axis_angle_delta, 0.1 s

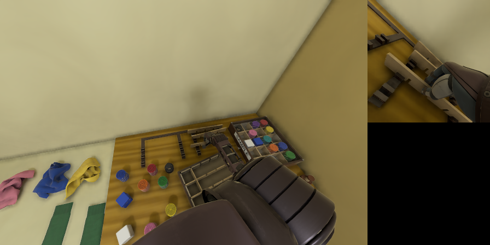R 390 -386 861, 0 0 -100, 95 -32 0, 1, tips 13 32 104, 20 45 106, 6 46 105, -8 33 50, -18 33 45. Base. Camera 115 -42 1586, 54 -32 -78, -52 -85 0

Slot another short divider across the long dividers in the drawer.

position: 0.0 -0.1 0.4; rotation: -0.22 0.77 0.60 0.1; gripper: 0.0; thumb: 0.2 1.5 -0.6; index: -0.2 -1.0 -0.4; middle: -0.1 -0.5 -0.2; ring: 0.0 0.0 -0.1; little: 0.0 0.0 -0.1
base: 0.0 0.0 0.0
